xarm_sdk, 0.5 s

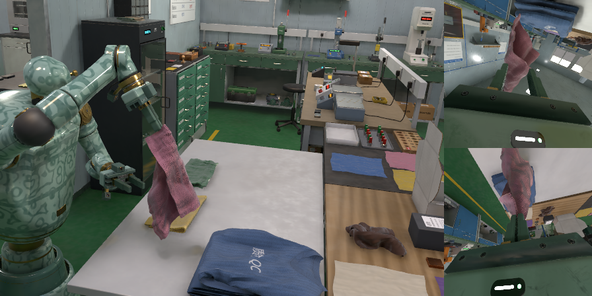R 564 -128 1236, 53 2 -85, -2 100 1, 2. L 456 -42 994, 86 -51 -2, 51 86 -6, 42. Base. Camera 974 -1239 1599, -18 92 -34, 98 21 5
right.set_servo_cartesian([563.8, -128.3, 1235.5, 179.3, 32.0, -179.5])
right.set_gripper_position(18)
left.set_servo_cartesian([456.2, -42.0, 994.5, -113.2, 86.4, -143.9])
left.set_gripper_position(324)
base.move(0.0, 0.0, 0.0)

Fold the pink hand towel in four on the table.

right.set_servo_cartesian([565.0, -99.3, 1237.6, 179.4, 31.9, -194.4])
right.set_gripper_position(0)
left.set_servo_cartesian([475.7, -66.7, 985.6, -58.1, 82.5, -77.8])
base.move(0.0, 0.1, 0.0)
